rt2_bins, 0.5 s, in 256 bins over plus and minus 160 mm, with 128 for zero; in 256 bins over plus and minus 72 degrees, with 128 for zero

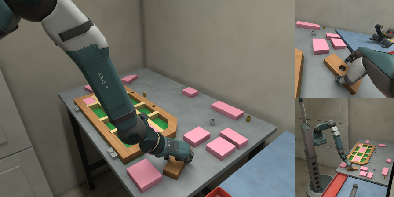R 270 -560 22, 38 -10 -92, -15 -99 4, 32, tips 16 14 124, 15 77 126, 6 44 65. Base. Camera -225 -505 524, 88 7 -48, 5 -100 -5

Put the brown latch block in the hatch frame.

0 129 127 128 132 150 152 211 128 128 128 128 128 128 128 128 128 128 128 128
